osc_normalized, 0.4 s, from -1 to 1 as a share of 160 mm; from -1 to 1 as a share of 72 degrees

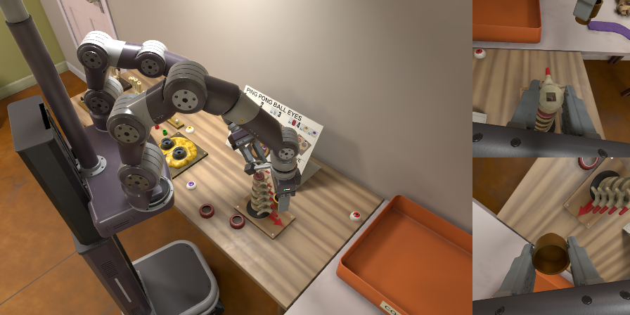R 380 -378 281, 0 0 -100, 39 92 0, 43. L 416 -196 255, 4 -81 -58, -100 -5 0, 32. Base. Camera -6 -872 1093, 32 63 -71, 87 -49 -5

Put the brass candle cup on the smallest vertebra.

[0.000, 0.000, 0.000, 0.000, 0.000, 0.000, 0.18, 0.005, 0.000, -0.085, 0.000, 0.000, 0.000, 0.42, 0.000, 0.000, 0.000]
